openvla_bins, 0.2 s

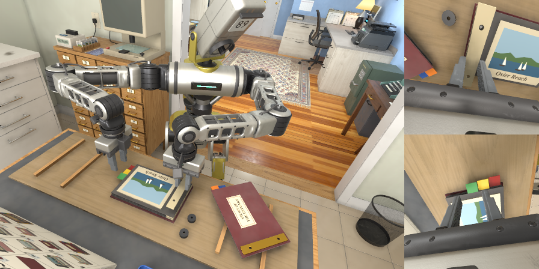R -272 92 736, -9 80 59, 35 -53 77, 38. L -60 154 700, -9 80 59, -93 -27 23, 23. Base. Camera 626, 9 -80 -59

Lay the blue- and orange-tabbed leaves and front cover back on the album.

128 128 128 128 128 128 88 128 130 129 128 128 128 0 128 128 128
